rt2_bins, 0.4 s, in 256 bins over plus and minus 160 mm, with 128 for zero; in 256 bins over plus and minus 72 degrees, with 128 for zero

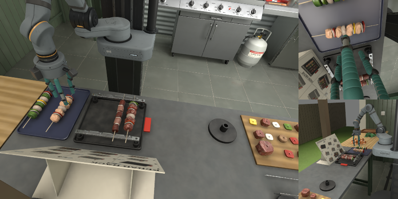R 444 -149 923, 0 0 -100, -87 -50 0, 66. Base. Camera 923 232 1499, -68 -1 -73, -12 99 9

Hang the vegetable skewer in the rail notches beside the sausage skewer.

0 124 45 117 128 128 128 124 128 128 128
